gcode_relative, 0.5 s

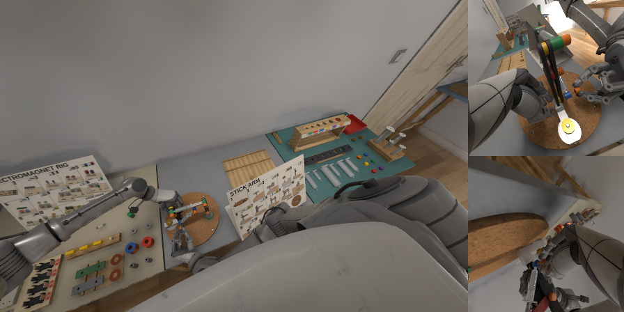R 376 122 80, 100 -6 0, 5 86 -50, 6, tips 16 38 134, 26 59 135, 7 61 135, -11 46 61. L 470 128 92, -31 1 -95, 5 100 0, 11, tips 16 -37 134, 24 -64 136, 7 -64 135, -11 -65 131. Base. Head -24 52. Camera 124 -29 856, 56 -25 -79, -41 -91 0

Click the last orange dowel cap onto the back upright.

T1 G91 G1 X5.8 Y-1.1 Z-3.4 A0.0 B0.0 C0.0 S0.0
T2 G91 G1 X-4.7 Y0.9 Z0.1 A0.0 B0.0 C0.0 S11.1
